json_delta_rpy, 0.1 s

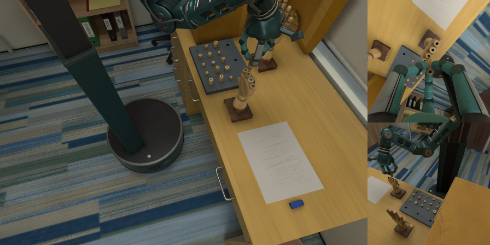R 318 -440 1034, -2 -4 -100, -96 28 0, 12, tips 0 -12 152, 13 8 152, -14 8 152. Base. Camera -136 -719 1512, 26 41 -87, 81 -59 -3

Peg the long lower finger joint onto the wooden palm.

{"arm": {"position": {"x": 1.7, "y": -1.1, "z": -2.9}, "rotation": {"roll": 0.0, "pitch": 1.0, "yaw": -0.5}, "grip": 0.00}}
